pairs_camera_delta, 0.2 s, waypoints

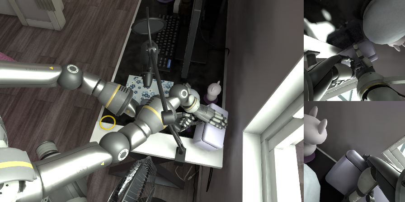R 230 82 1004, 22 59 78, 92 14 -37, 81, tips 13 -19 98, 18 113 88, 3 115 89, -10 113 87, -24 100 76. L 163 59 934, 82 -28 -50, -54 -67 -51, 0, tips 28 -66 79, 24 -92 102, 4 -34 54, -8 -32 49, -19 -31 46. Camera 957, 0 -51 -86

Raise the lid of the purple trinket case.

R: position x=-7 y=+14 z=+20 rotation rx=+0.4 ry=-2.8 rz=+2.3 thumb thumb_x=+0 thumb_y=+1 thumb_z=+0 index index_x=+0 index_y=-12 index_z=+9 middle middle_x=+0 middle_y=-12 middle_z=+7 ring ring_x=+0 ring_y=-3 ring_z=+2 little little_x=+0 little_y=-1 little_z=+1 | L: position x=+3 y=+2 z=+3 rotation rx=-0.2 ry=+0.0 rz=+0.0 thumb thumb_x=+0 thumb_y=+0 thumb_z=+0 index index_x=+2 index_y=-10 index_z=-5 middle middle_x=+0 middle_y=+0 middle_z=+0 ring ring_x=+0 ring_y=+0 ring_z=+0 little little_x=+0 little_y=+0 little_z=+0
